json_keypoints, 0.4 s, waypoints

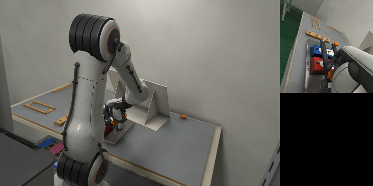R 476 165 89, 2 3 -100, 46 89 4, 21, tips 25 37 155, 24 97 156, 9 62 106, -14 57 94, -30 55 84. Base. Camera -322 -315 683, 84 37 -39, 45 -89 11
{"arm": {"points": [473.2, 160.6, 208.7, 466.7, 146.5, 87.9, 485.7, 182.9, 89.6], "thumb": [24.8, 37.2, 154.5], "index": [23.8, 97.2, 156.4], "middle": [9.1, 61.9, 105.6], "ring": [-14.2, 57.0, 93.7], "little": [-30.3, 55.4, 84.5]}, "base": [0.0, 0.0, 0.000]}

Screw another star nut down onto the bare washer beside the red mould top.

{"arm": {"points": [512.3, 129.7, 208.6, 504.9, 116.0, 87.9, 523.5, 151.7, 89.5], "thumb": [23.7, 36.5, 154.5], "index": [23.8, 96.7, 156.4], "middle": [9.1, 62.0, 104.2], "ring": [-14.2, 57.1, 93.2], "little": [-30.9, 56.5, 83.4]}, "base": [-0.1, -0.2, 0.000]}
